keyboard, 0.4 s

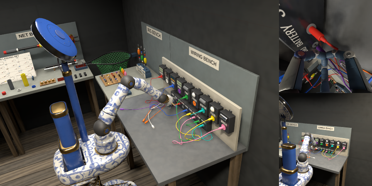R 160 1067 1711, 35 62 71, -89 46 4, 0, tips 0 -6 130, 6 4 134, -10 2 135. Base. Camera 1930, -5 49 87, 99 10 0

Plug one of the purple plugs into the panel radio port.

> a4 s2 z6 thumb 0 1 -1
